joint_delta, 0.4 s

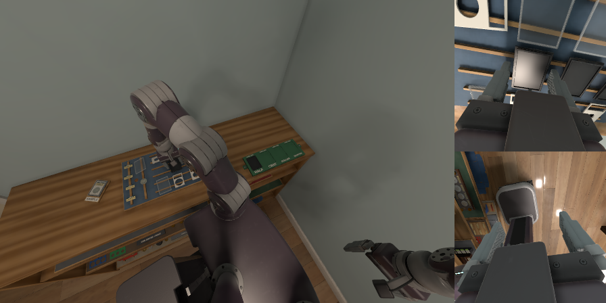R joints -3 -6 17 130 0 38 3, 302 -174 193, 0 0 -100, 0 -100 0, 94. L joints 109 31 25 101 0 23 -27, -59 542 36, 0 0 -100, 99 -13 0, 64. Torso joints 737. Base. Head 59 56. Camera -24 62 740, 29 47 -83, 85 -52 0

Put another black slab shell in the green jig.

L500500500500501501500485 B500500500 E499500
